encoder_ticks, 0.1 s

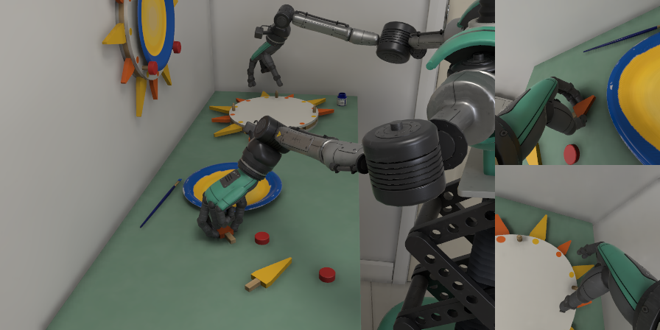R joints 81 26 -46 51 41 -81 27, 710 -282 81, -19 4 -98, 95 -24 -20, 96, tips 16 -12 123, 24 106 124, 6 106 125, -10 40 66, -22 39 60. L joints 90 84 -96 121 43 -75 93, 474 394 14, 0 -1 -100, -71 -70 1, 25, tips 15 -28 123, 24 -68 125, 6 -68 125, -10 -40 62, -21 -39 56. Torso joints 193. Base. Camera 18 1131 603, 42 -78 -46, -89 -46 -3
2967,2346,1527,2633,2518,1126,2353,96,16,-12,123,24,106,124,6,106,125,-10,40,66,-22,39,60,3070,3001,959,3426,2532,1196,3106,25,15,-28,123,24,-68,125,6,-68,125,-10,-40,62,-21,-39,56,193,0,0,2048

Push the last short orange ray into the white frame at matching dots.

2968,2346,1527,2632,2517,1126,2353,96,15,-12,124,24,106,125,6,106,125,-10,40,66,-21,39,59,3070,3001,958,3424,2534,1196,3105,10,15,-37,122,23,-63,124,6,-61,123,-10,-40,59,-21,-39,54,193,0,0,2048
